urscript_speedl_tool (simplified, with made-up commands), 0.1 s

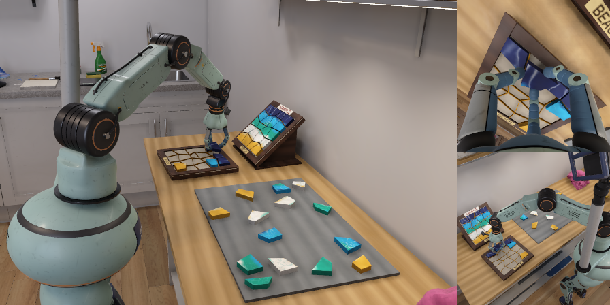R -53 590 1630, -7 98 19, 47 20 -86, 37, tips 0 -25 146, 23 14 147, -24 14 146. Base. Camera 654, 1 36 93, 100 -1 0

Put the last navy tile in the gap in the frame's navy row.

speedl(in_tool([-0.001, 0.012, 0.046, 0.00, 0.00, 0.00]), a=5)
rq_move(215)
set_thumb([0.000, 0.000, 0.000])
set_index([0.000, 0.000, 0.000])
set_middle([0.000, 0.000, 0.000])
set_base([0.000, 0.000, 0.00])
